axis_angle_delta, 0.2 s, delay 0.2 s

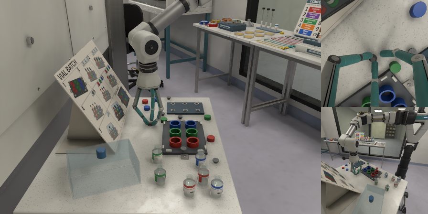R 466 -502 16, -2 -4 -100, -100 -2 3, 17, tips 0 -11 201, 17 10 200, -11 7 201. Base. Camera 709 395 536, -27 -85 -45, -95 31 -1

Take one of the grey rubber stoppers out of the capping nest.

position: 0.3 0.6 0.9; rotation: -0.88 0.48 0.00 20.6; gripper: 0.2; thumb: 0.0 0.4 -0.1; index: 0.0 0.0 0.0; middle: 0.3 -0.4 -0.1
base: 0.0 0.0 0.0
